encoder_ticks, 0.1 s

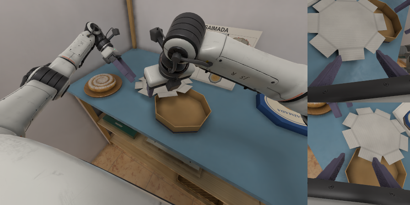R joints 88 2 -75 96 -115 90 48, 465 125 136, 41 26 -88, 66 -74 9, 80. L joints 68 40 -35 45 -87 108 -50, 562 312 86, -4 -69 -72, -81 -40 43, 100. Torso joints 327. Base. Camera 144 29 435, 63 24 -74, 36 -93 0
3049,2071,1192,3145,734,3072,2591,80,2824,2500,1652,2555,1063,3281,1473,100,327,0,0,2048

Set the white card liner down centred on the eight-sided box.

3054,2118,1204,3168,769,3071,2511,104,2806,2513,1644,2616,1044,3252,1480,100,327,0,0,2048
